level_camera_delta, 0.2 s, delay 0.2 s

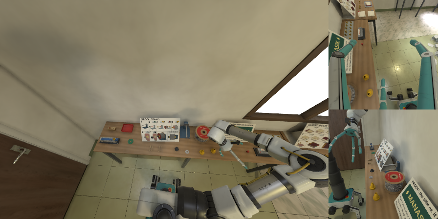R 517 837 223, 70 68 -23, -56 33 -76, 175, tips 0 -96 200, 83 48 200, -83 48 200. Base. Camera 2001, 0 79 61, 100 1 0

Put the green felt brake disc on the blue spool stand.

R500548500500500500500
